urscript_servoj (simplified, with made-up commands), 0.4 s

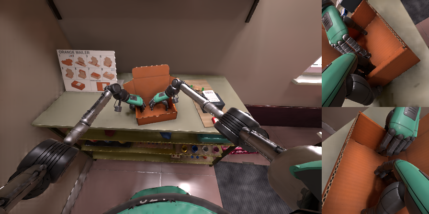R joints 56 14 -48 49 77 -66 -66, 584 -61 16, 2 0 -100, 19 98 1, 82, tips 15 -1 124, 21 96 126, 5 95 124, -12 96 122, -27 96 107. L joints 47 15 -36 63 60 -72 -68, 577 80 25, 16 8 -98, -11 99 7, 19, tips 14 -34 123, 21 -68 125, 4 -68 126, -13 -66 122, -27 -64 109. Torso joints 313. Base. Head -7 44. Camera 105 -10 549, 68 -9 -73, -12 -99 1
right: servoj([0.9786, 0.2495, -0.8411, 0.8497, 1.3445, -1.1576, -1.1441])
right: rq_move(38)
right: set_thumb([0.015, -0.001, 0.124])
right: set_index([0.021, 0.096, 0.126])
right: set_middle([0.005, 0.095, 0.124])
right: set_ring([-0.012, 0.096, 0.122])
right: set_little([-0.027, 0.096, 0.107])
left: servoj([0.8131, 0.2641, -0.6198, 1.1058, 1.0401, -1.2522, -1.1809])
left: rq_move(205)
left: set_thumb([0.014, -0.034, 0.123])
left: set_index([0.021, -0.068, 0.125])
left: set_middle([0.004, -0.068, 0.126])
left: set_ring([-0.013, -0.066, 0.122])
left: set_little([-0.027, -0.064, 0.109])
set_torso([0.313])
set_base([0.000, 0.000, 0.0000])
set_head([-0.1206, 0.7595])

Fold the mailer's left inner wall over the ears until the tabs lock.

right: servoj([0.9656, 0.2374, -0.8353, 0.7995, 1.3549, -1.1408, -1.1904])
right: rq_move(35)
right: set_index([0.021, 0.095, 0.126])
right: set_middle([0.004, 0.097, 0.125])
right: set_ring([-0.012, 0.097, 0.122])
right: set_little([-0.028, 0.097, 0.106])
left: servoj([0.7999, 0.2817, -0.5807, 1.1030, 1.0903, -1.2472, -1.2242])
left: rq_move(255)
left: set_thumb([0.017, -0.065, 0.108])
left: set_index([0.021, -0.045, 0.117])
left: set_middle([0.005, -0.052, 0.120])
left: set_ring([-0.012, -0.057, 0.119])
left: set_little([-0.027, -0.061, 0.109])
